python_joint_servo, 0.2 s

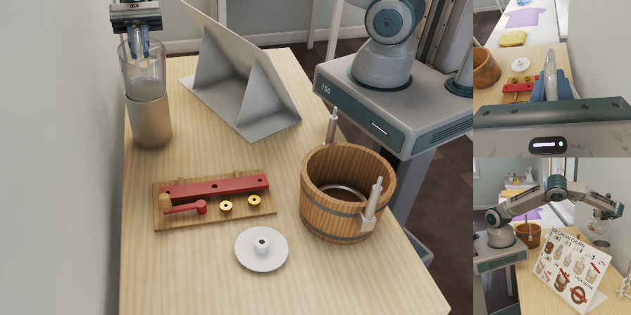R joints 61 57 45 75 29 74 -111, 626 -175 312, 29 86 -42, 95 -31 0, 15. Torso joints 594. Base. Camera 839 640 724, -36 -66 -66, -87 49 0
arm.servo_j([1.065, 0.992, 0.792, 1.313, 0.501, 1.289, -1.940])
arm.gripper.move(0.015)
torso.move(0.594)
base.move(0.000, 0.000, 0.000)

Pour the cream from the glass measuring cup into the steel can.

arm.servo_j([1.016, 0.928, 0.763, 1.356, 0.458, 1.218, -1.906])
arm.gripper.move(0.000)
